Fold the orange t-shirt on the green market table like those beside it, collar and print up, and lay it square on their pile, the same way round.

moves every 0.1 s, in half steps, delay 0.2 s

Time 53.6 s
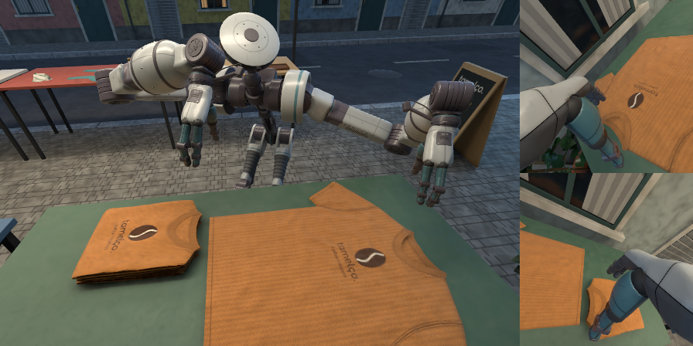C537 R461590403500600500470500405119t521486652i530630654m506630655e368569478 L617617391499600500529500596119t521513652i530370654m506370654e655637493

hold
R500506497t500503501i500497501m500496500 L499504501t500497501i500503501m500504500
R500518494500496500500t500507501i500493501m500493500 L500510503500496500500t500493501i500507501m500507500
R500530492500494500500t500510501i500490501m500490500 L500518506500494500500t500490501i500510501m500510500
R500538492500494500500t500511500i500489500m500489500 L498522507500494500500t500489500i500511500m500511500
R500542489500492500500t500510500i500490500m500489500 L497526508500494500500t500490500i500510500m500511500
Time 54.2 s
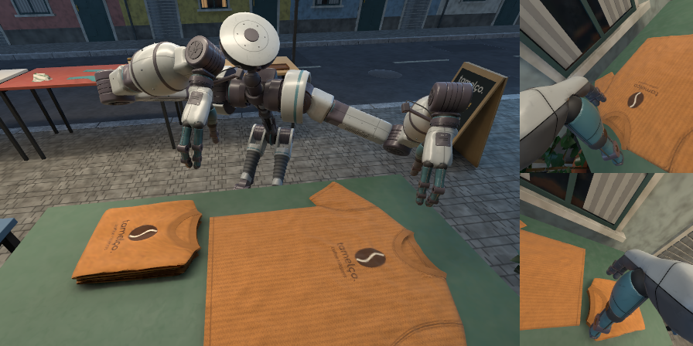C537 R461593402500600500472500404109t521493653i530622655m506624654e368571478 L617619392499600500527500596109t522507653i530378655m506377654e655639494

R502548487500490500500t500510500i500490500m500489500 L497530508500492500500t500490500i500510500m500511500
R501556486500490500500t500511500i500490500m500489500 L497534511500490500500t500489500i500510500m500511500
R499560484500490500500t500512500i500489500m500489500 L497536511500488500500t500488500i500511500m500511500
R499566482500488500500t500506500i500496500m500494500 L495538513500488500500t500494500i500504500m500506500
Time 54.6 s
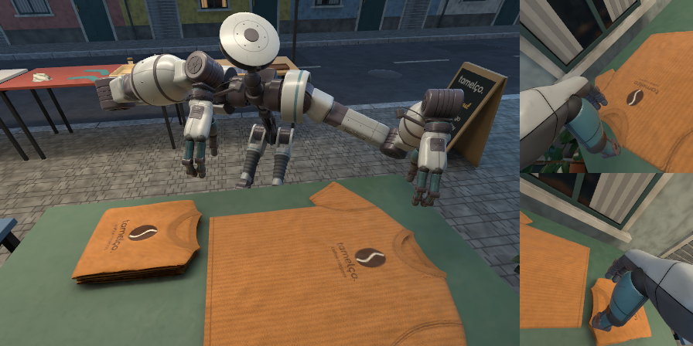C537 R461603400500600500478500402083t522506653i530609655m506610654e366577477 L616625394499600500522500598083t522494653i530391655m506390654e653645496

R499568482499488499500t500508500i500496500 L495542513501488499500t500492500i500504500
R501572480499486499500t500499500i500499500m500499500 L495544515501488499500t500501500i500501500m500501500
R501574480500486500500t500502500i500496500m500496500 L495544515500486500500t500498500i500504500m500504500
R501576480500486500500t500505500m500497500 L495544515500486500500t500496500m500502500
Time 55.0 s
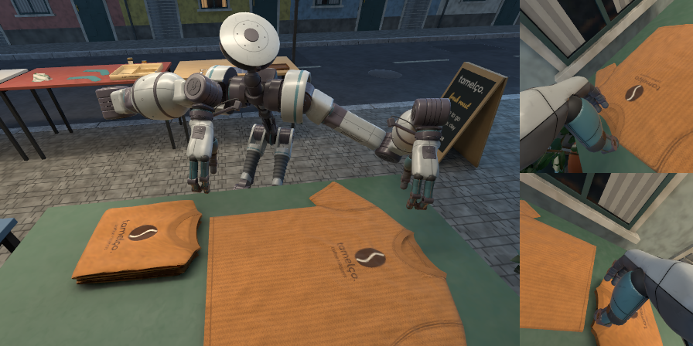C537 R461616396500600500487500401068t522515653i530603655m506604655e364586477 L616633396500600500513500599068t522485653i530397655m506396654e651653500

R501574480499486499500t501518498i500489499m500494499 L495546513500486500500t501482498i500511499m500506499
R501574480499486499500t500502500i500498500m500498500 L495546513500488500500t500498500i500502500m500502500
R499572479500488500500t500506500i500495500m500496500 L497544514500488500500t500494500i500505500m500504500
R501570480500488500500t499492501i500504500m500501500 L497542514501488499500t499508500i500496500m500499500
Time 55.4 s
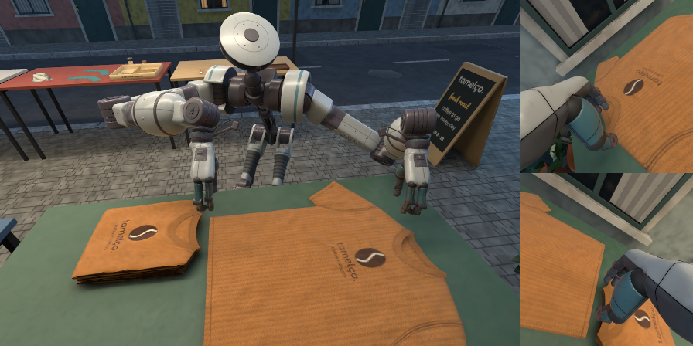C537 R462631392500600500497500400052t522525652i530595654m506598654e363595478 L615642399499600500503500600052t522475652i530405654m506402654e649660505

R499566482499488499500m500501500e496532504 L497540514501488499500t500505500m500499500
R499562484499488499500 L495538513500490500500
R499556484499490499500 L497534511500490500500
R502552487500492500500 L495530510500490500500
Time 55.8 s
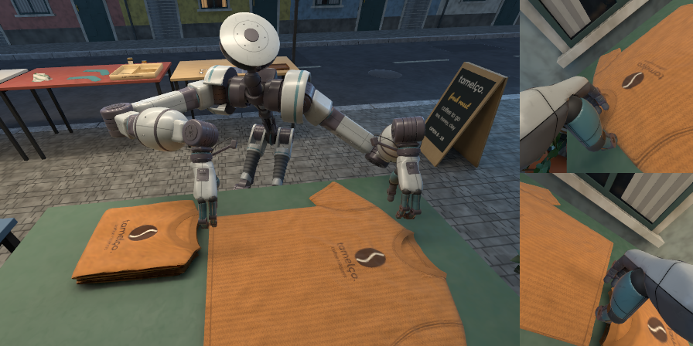C537 R462645388500600500505500400061t521518653i530599654m506599654e362602478 L614650402500600500495500600061t522482653i530401654m506401654e646666510

R500546489500492500500 L497526508500492500500
R500538489500492500500 L498524507500494500500
R499530490 L498520507500494500500
R500520494499496499500 L498512504
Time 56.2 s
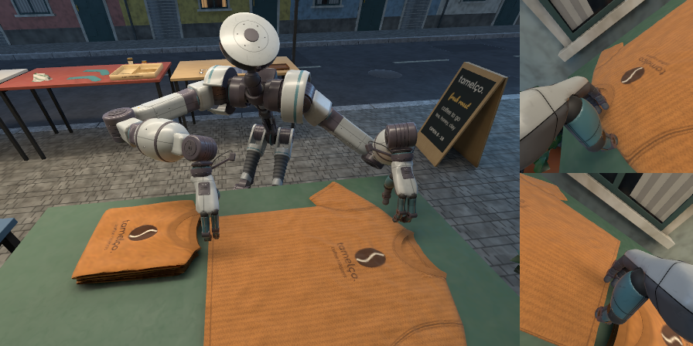C537 R462655386500600500511500401061t521517653i530599654m506599654e362607478 L613656404500600500489500599061t522483653i530401654m506401654e644670514

hold
hold
hold
hold
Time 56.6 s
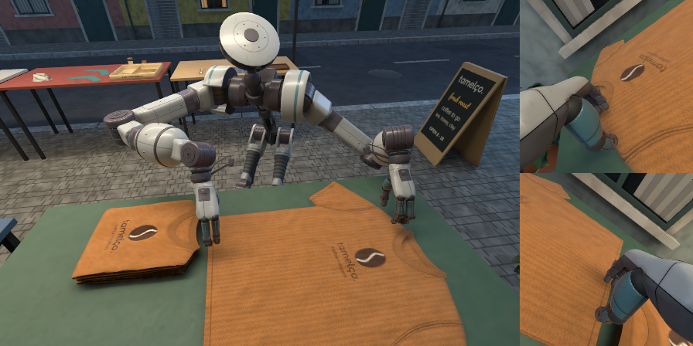C537 R462657385500600500513500401061t521517653i530599654m506599654e362609478 L613657405500600500487500599061t522483653i530401654m506401654e644671515

R500502500 L500502500
R500510500 L500510500
R500520500 L500518500
R500526500 L500524500
R500528500501500501500 L500528500
R500526500 L500526500
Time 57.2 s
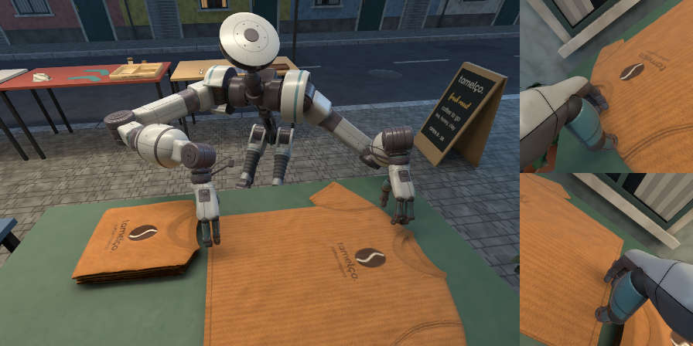C537 R462660385500600500513500401061t521517653i530599654m506599654e362611478 L613660405500600500488500599062t522483653i530401654m506401654e643672516

R500524500 L500522500501498499500
R500516500500502500500 L499516499
R500512500 L497510500499500499500
R500508500 L500508500
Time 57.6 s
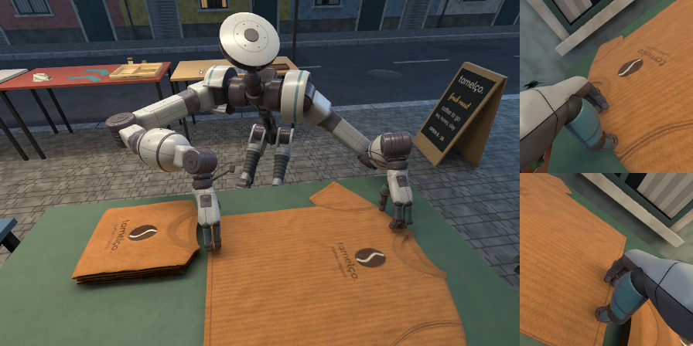C537 R462665385500600500513500401061t521517653i530599654m506599654e363613478 L613665405500600501487499599062t522483653i530401654m506401654e642674518

R500508500 L501506501
L500508500
L499508499
R500508500m500501501 L499508499
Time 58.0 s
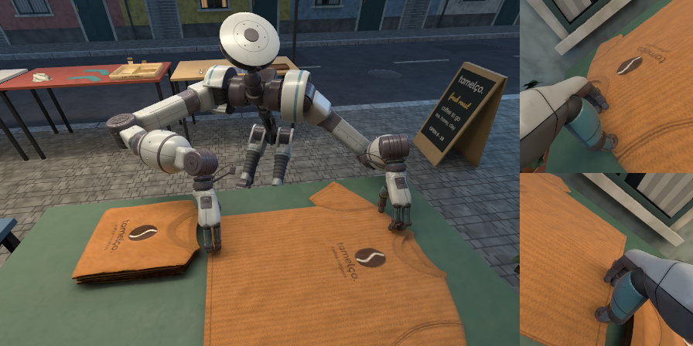C537 R462666385500600500512500401062t521517653i530599654m506599654e363613478 L613666405501600500487500599062t522483653i530401654m506401654e641675519

R500510500t501499500 L500510500
hold
L500508497
R499508499 L500508497t500501501
hold
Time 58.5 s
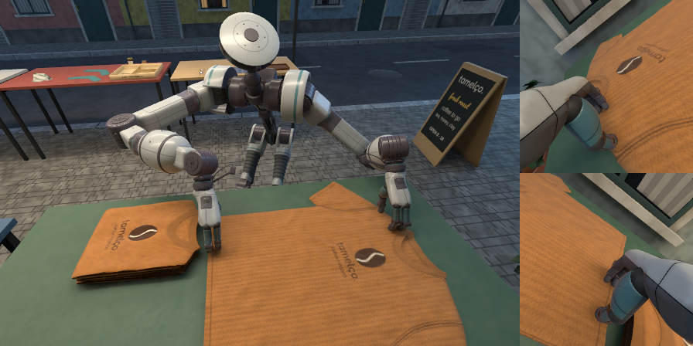C537 R462666385500600500512500401062t521517653i530599654m506599654e363614478 L613666405501600500487501599062t521483653i530401654m506400654e641675519

Lm500500501
hold
Lt500501500i501499501
Rt501499500m499501501
hold
Li500499500
Rt501500500m500502501
hold
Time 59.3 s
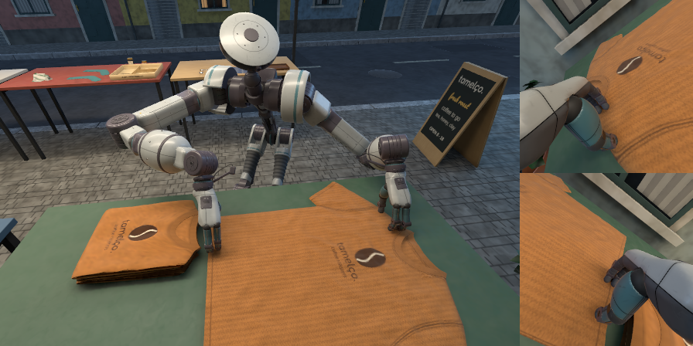C537 R462666385500600499513499401062t522516653i530599654m506599654e363614478 L613666405501600500487501599061t521483653i530401655m506401655e641675519

Rt500502500i500498500m500499501 Lt500499500i500502500m500502500
R500510500t500505500i500495500m500495500 Lt500495500i500505500m500505500
L500508500
Rt500505500i500495500m500495500 Li500506500m500505500
Rt500505500i500495500m500495500 Lt500495500i500506500m500505500
Ri500495500 L500508497i500506500m500505500
Rt500504500i500495500m500495500 Lt500495500i500507500m500505500
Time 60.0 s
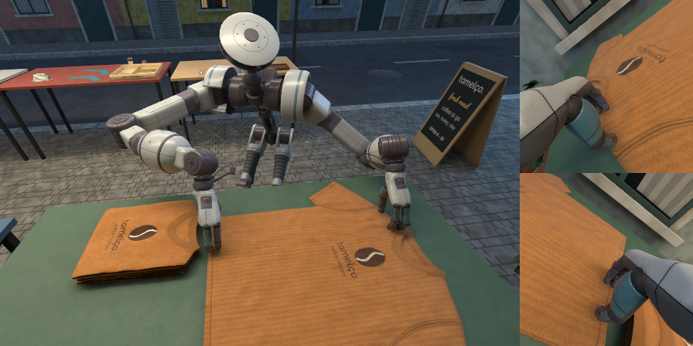C537 R462666385500600500512500401054t521520653i530594654m506594654e363614478 L613666405501600500487500599054t521481653i530406655m506406655e641675519

Rt500505500i500495500m500496500 Lt500495500i500507500m500505500
R499508499i500495500m500496500 Lt500495500i500507500m500505500
Rt500505500i500495500m500496501 Lt501494500i500508500m500505500
R499510499t500505500i500495500m500496501 Lt501494500i500508499m500505500
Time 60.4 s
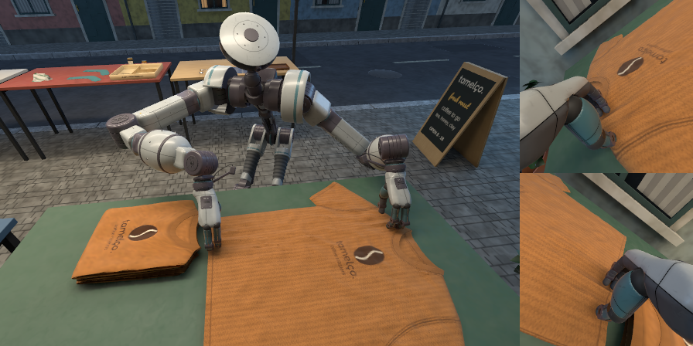C537 R462666385500600500512500401046t521522653i530588655m506589654e363614478 L613666405501600500487500599045t521478654i530413655m506412655e642675519

Rt500506500i500495500m500496501 Lt501494499i500508499m500505500
Rt500506500i500495500m500495500 Lt500493499i500508499m500505500
Rt500506500i500494500m500495500 Lm500505500
R499508499t500506500i500494500m500495500 Lt500495500i500505500m500505500
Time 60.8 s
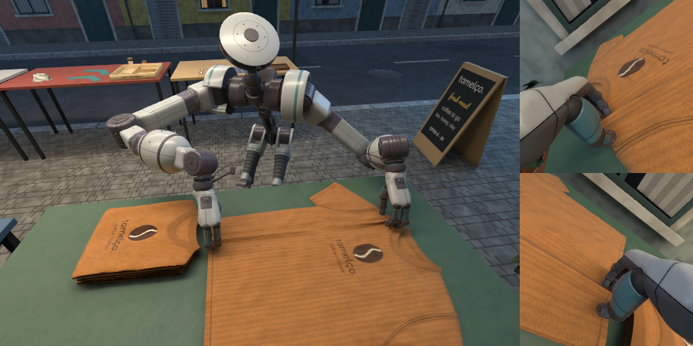C537 R462666385500600500512500401037t521527654i530583655m506585654e363614478 L613666405501600500487500599033t521473653i530422655m506418654e642675519

Rt500507500i500494500m500495501 Lt500496500i500505500m500505500
R499510499t500507499i500494499m500495500 Lt500495500i500505500m500505500
Rt500507499i500494499m500495500 Lt500494500i500506500m500505500
Rt500507500i500494500m500495500 Lt500494500i500506500m500505500
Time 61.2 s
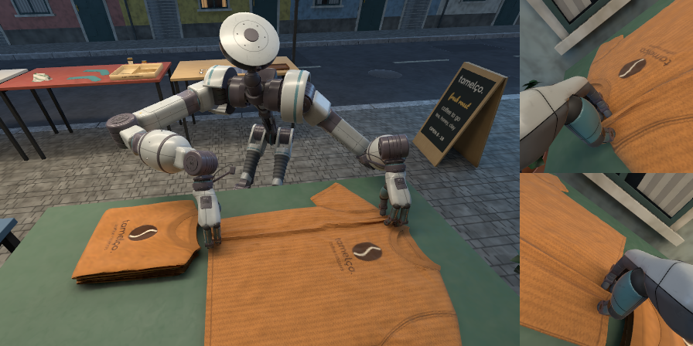C537 R462665385500600500512500401025t521532654i530577655m506578655e363613478 L613666405501600500487500599022t521469653i530427655m506424654e641675519

R499508499t500505500m500495500 Lt500494500i500507499m500505500
Rt500505500i500495500m500496500 Lt500494500i500507499m500505500
Rt500507499i500493499m500495500 Lt500494500i500507499m500505500
Rm500495500 L501510499t500498500m500505500
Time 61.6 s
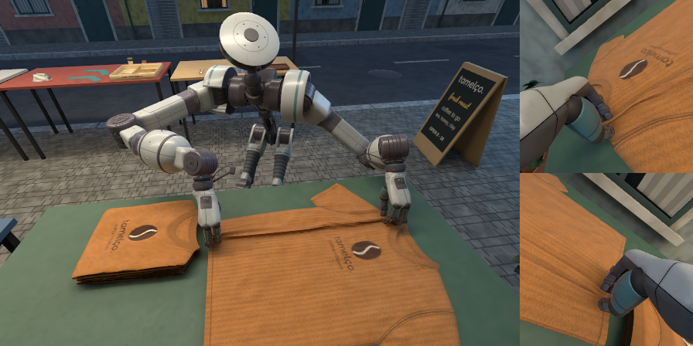C537 R462665385500600500512500401014t521538654i530571655m506572654e363613478 L613666405501600500487500599011t521464653i530434655m506430654e642675519

Rt500506500i500494500m500495500 Lm500505500
Rt500506500i500495500m500495500 L501508499m500505500
R500510500t500501500i500494499m500495500 Lt500496499m500500499
Rm500495500 Lt501483496i499510497m500503498
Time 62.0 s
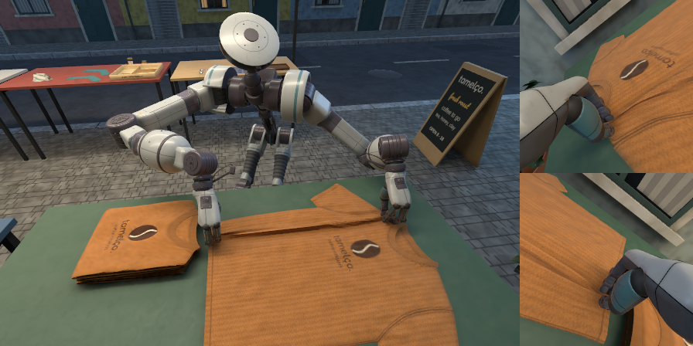C537 R462665385500600500512500401005t521541654i530566655m506567654e363613478 L613666405501600500487500599006t521463654i530438655m506435655e642675519

R500510500t500506499m500499500 Lt502471491i499517493m500507496
Rt501518495i499490496m500497498 Lt504464486i498522489m500511494
Rt503530490i499482493m501494496
R499508499t504537485i498476489m501490494 Lt503465486i494520491m501511495
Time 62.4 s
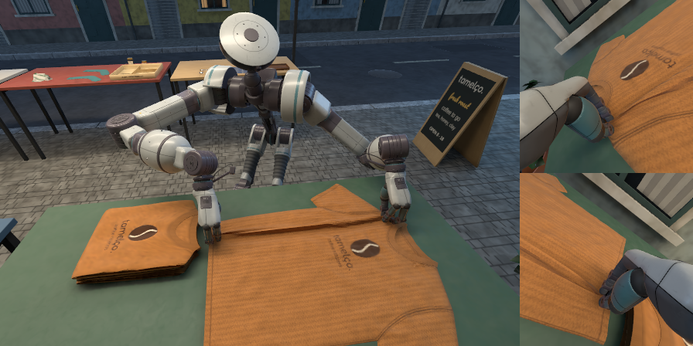C537 R462665385500600500512500401002t521541654i530563655m506564655e363613478 L613666405501600500487500599002t522460654i534440654m506436654e642675519

Ri498476489 L500508497
Rt504536485 Lt505465486i497523489
R499508499 L501508499t505464486m502510495
Rm500490495
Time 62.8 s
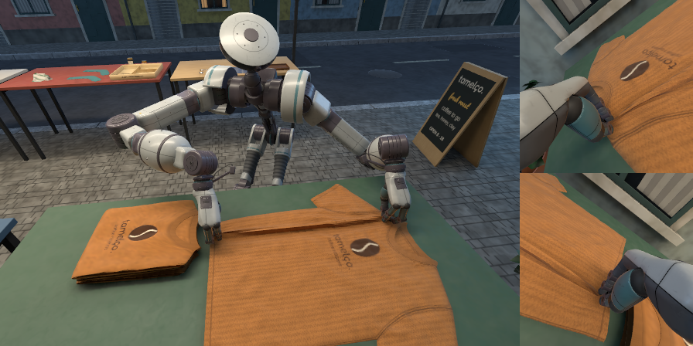C537 R462665385500600500512500401000t520544654i531561655m506563654e363613478 L613666405501600500487500599001t520460653i529439654m505438654e642675519

hold
R497510497
hold
hold
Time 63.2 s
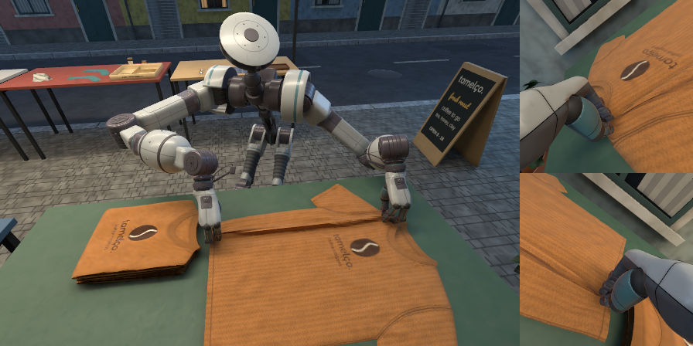C537 R462666385500600500512500401000t520544654i530562655m505563654e363614478 L613666405501600500487500599001t521459653i531439654m506437654e642675519

R497508497t506536485
hold
hold
hold
hold
hold
R499510499
hold
hold
R497508497
hold
hold
hold
R497510497
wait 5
R497500494 L500500494501500501500
R499488490 L502490490
R499476484 L503476486
R502466482500498500500 L502464485
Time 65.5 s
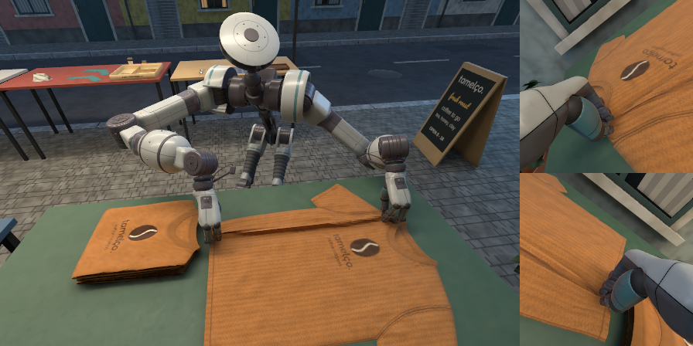C537 R462665385500600500512500401000t520544654i530562655m505563654e363613478 L613666404500600500487500599001t521459653i531439654m506437654e642674518

R502458479 L504454480
R504454475 L505452476
R503452468 L507452469
R504452463497500500500 L507452466
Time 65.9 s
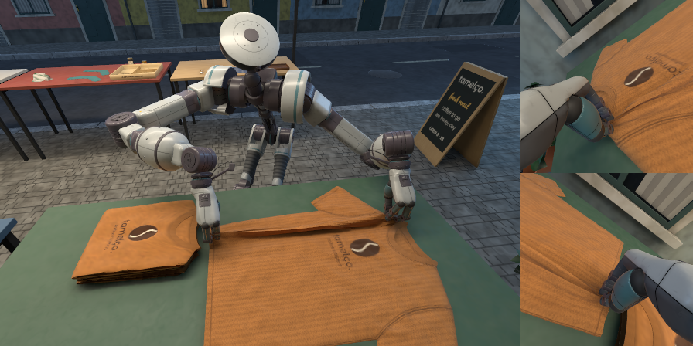C537 R463658381500600501513501401000t520544654i530562655m505563654e365609475 L614658401500600500487500599001t521459653i531439654m506437654e645669511

R504452461 L507450463
R506452462 L507450461
R504454461500500500500 L509454459
R504460461 L507458461
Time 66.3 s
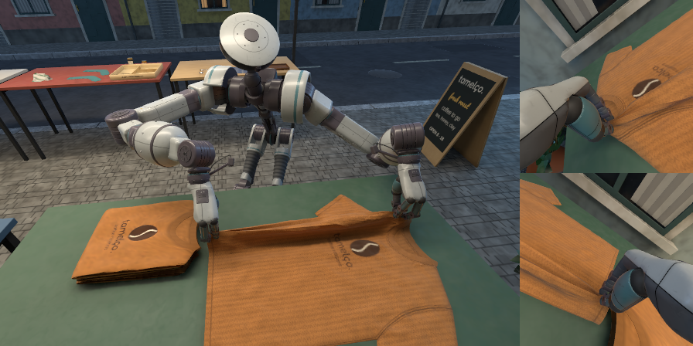C537 R464648373500600500513500401000t520544654i530562655m505563654e369604472 L615649394500600501487499599001t521459653i531439654m506437654e649659502

R503464462 L507464463
R504470466 L507470466
R504478472 L507476472
R502482479 L505482476
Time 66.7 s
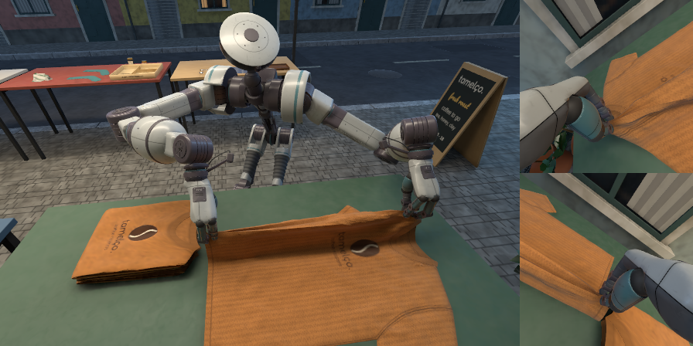C537 R465640366500600500513500401000t520544654i530562655m505563654e374600468 L616640386500600501487499599001t521459653i531439654m506437654e652649496

R501490486
R500496494
hold
L500498500
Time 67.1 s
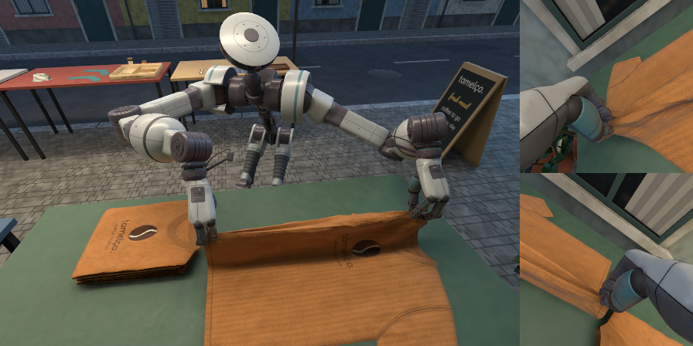C537 R465637362500600500513500401000t520544654i530562655m505563654e376599466 L617638382500600501487499599001t521459653i531439654m506437654e652646494

hold
hold
hold
hold
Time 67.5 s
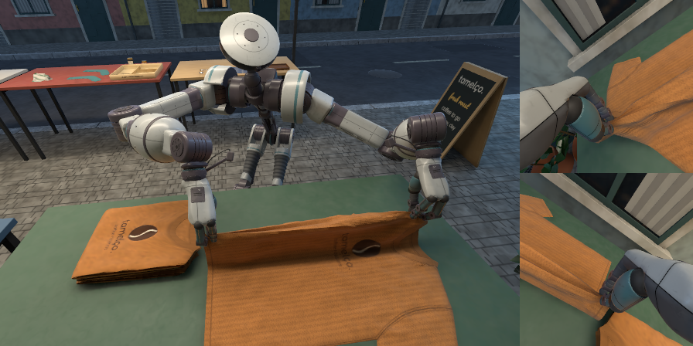C537 R465637362500600500513500401000t520544654i530562655m505563654e376599466 L617637382500600500487500599001t521459653i531439654m506437654e652646494

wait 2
R500492492 L503492492
R502482485 L504482483
R504472475 L505472473
R504468469 L505468470
R504460461 L507460463
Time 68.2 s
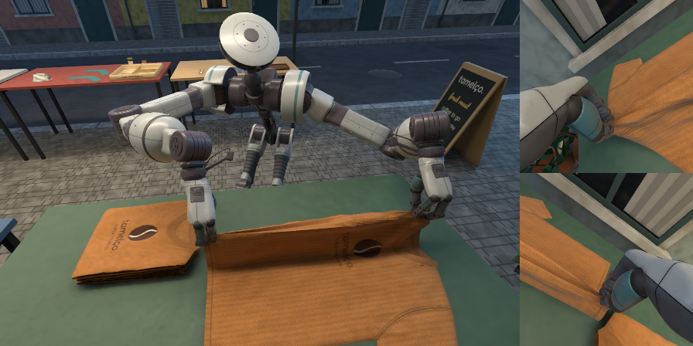C537 R466634359500600500513500401000t520544654i530562655m505563654e378597465 L617634379500600500487500599001t521459653i531439654m506437654e653641492

R505456458 L506454459
R506450454 L506450454
R508448452 L508448452
R506452456 L509452456
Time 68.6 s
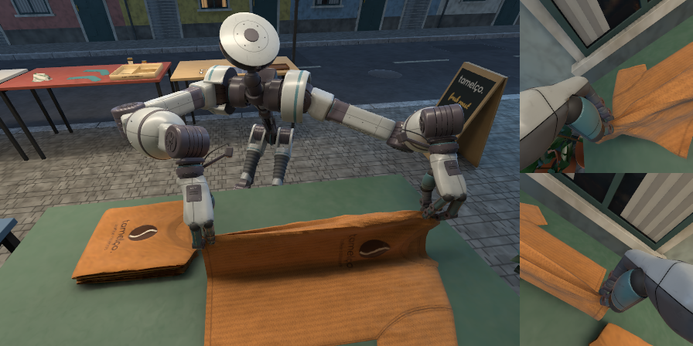C537 R467626351500600501513501401000t520544654i530562655m505563654e385593460 L618626370500600501488499599001t521459653i531439654m506437654e656626487

R503460462 L509458462
R503464468 L507462466499498501500
R503462465 L508460465e502342517
R504456461 L507454461e487354504
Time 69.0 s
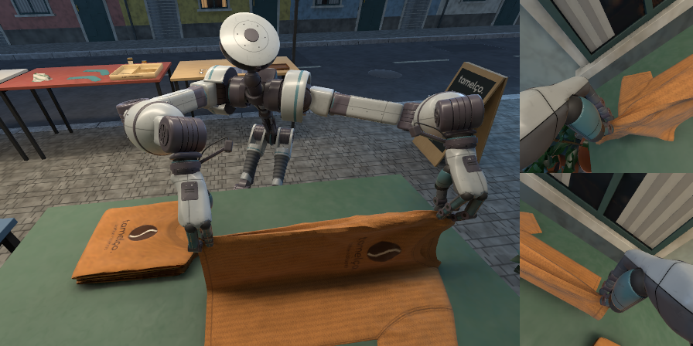C537 R468617343500600501513501401000t520544654i530562655m505563654e393588457 L620617362500600501487499599001t521459653i531439654m506437654e659600488

R505454458 L503456456e478384493
R507456455 L506454454
R506460456 L506456456
R506460462 L504458461
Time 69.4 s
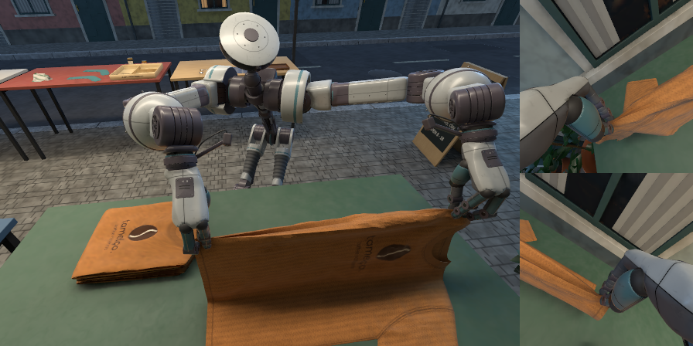C537 R470608334500600501513501401000t520544654i530562655m505563654e403583453 L621608354500600501487499599001t521459653i531439654m506437654e655572487

R503464468 L504464466497500500500
R502470473 L505470473
R502478482 L502480482
L502490490
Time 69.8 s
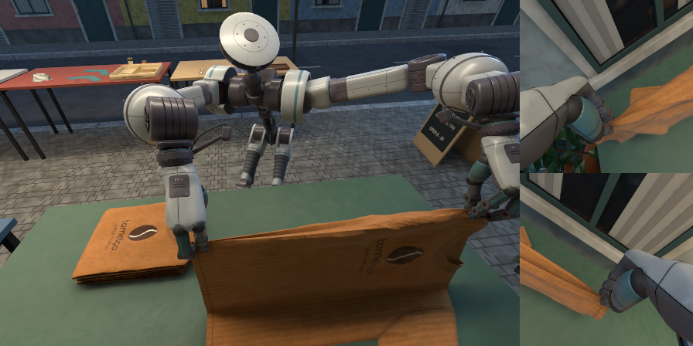C537 R470601327500600501513501401000t520544654i530562655m505563654e413578450 L622601347500600501487499599001t521459653i531439654m506437654e650562483

R499498499
R497500500497500500500
hold
hold
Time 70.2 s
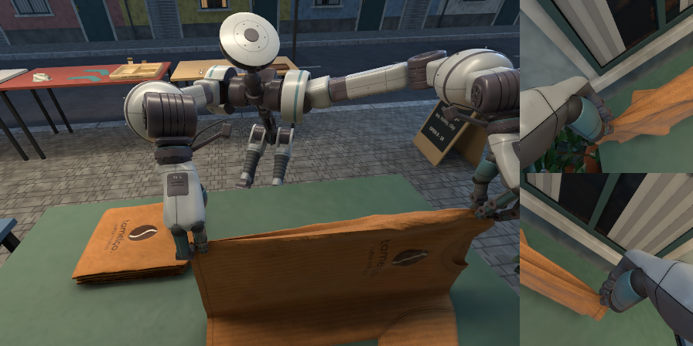C537 R471600326500600500513500401000t520544654i530562655m505563654e415577450 L622600346500600500487500599001t521459653i531439654m506437654e649561482

hold
hold
hold
hold
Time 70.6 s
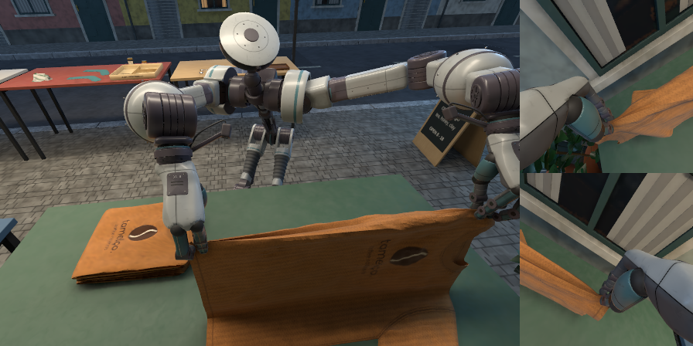C537 R471600326500600500513499401000t520544654i530562655m505563654e414578450 L622600346500600500487500599001t521459653i531439654m506437654e649561482

hold
R500500500
hold
hold
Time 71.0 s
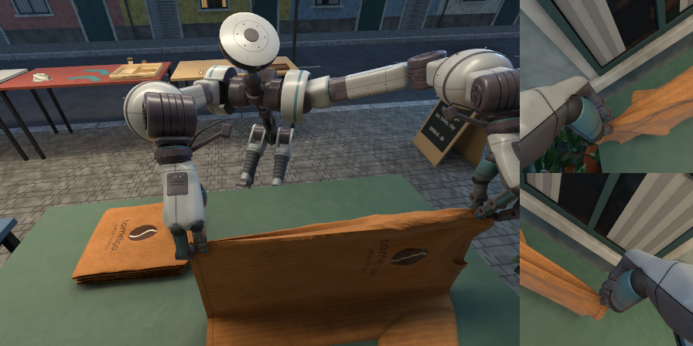C537 R471600326500600500513499401000t520544654i530562655m505563654e414578450 L622600346500600500487500599001t521459653i531439654m506437654e649561482

hold
hold
hold
hold
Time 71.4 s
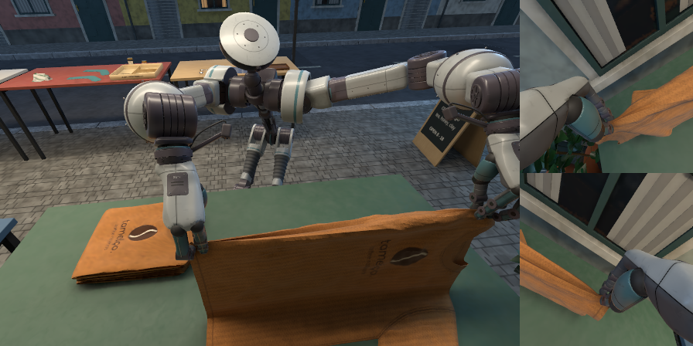C537 R471600326500600500513499401000t520544654i530562655m505563654e414578450 L622600346500600500487500599001t521459653i531439654m506437654e649561482

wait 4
R499500501 L501500501
R498506507 L500506506
R498512513 L500512511
R498516515 L498516515
R499518517 L498518518
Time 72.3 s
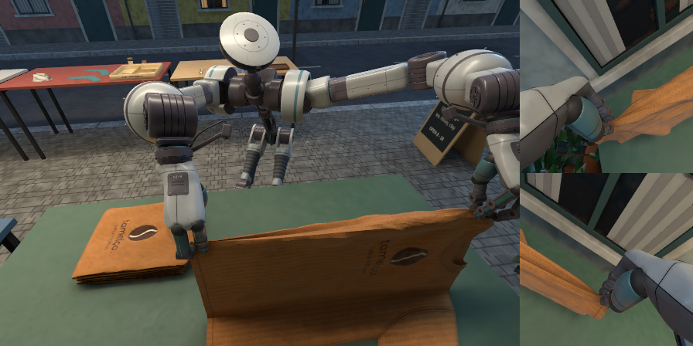C537 R471601327500600499513499401000t520544654i530562655m505563654e412578451 L622601347500600500487500599001t521459653i531439654m506437654e650562483

R498520521 L499520520
R498522524501500501500 L499522523
R499524525 L499524525
R498526527 L499528528
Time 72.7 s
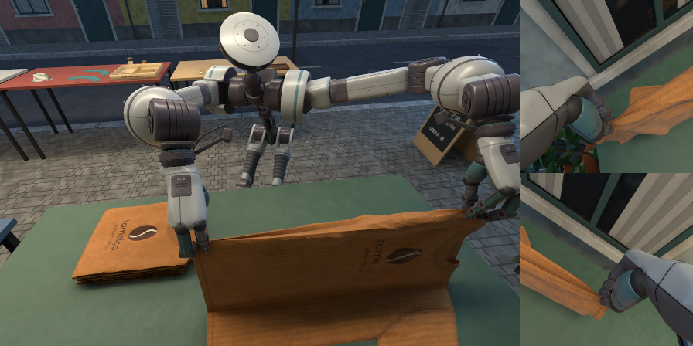C537 R470605331500600499513499401000t520544654i530562655m505563654e406581452 L622605351500600500487500599001t521459653i531439654m506437654e653568485

R497530530 L499530528
R496532531 L499532531
R497534532501500499500 L499534534
R496534534 L497536535
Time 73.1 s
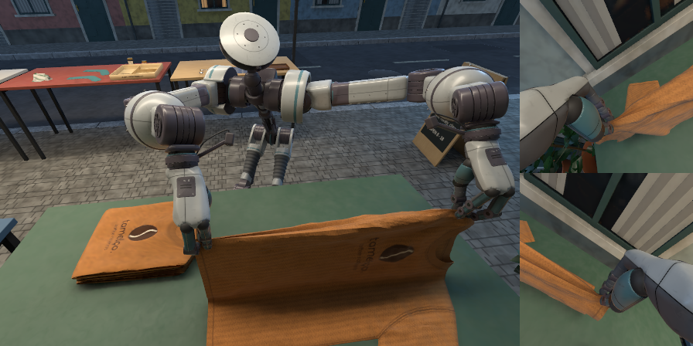C537 R470611337499600499513499401000t520544654i530562655m505563654e399584454 L621611357500600500487500599001t521459653i531439654m506437654e657580489

R497536535 L494536532501502499500e503652486
R496536534 L494536532e490652477
R496538537 L496538537e486632491
R494538541500500500500 L494540541501500499500e488604505
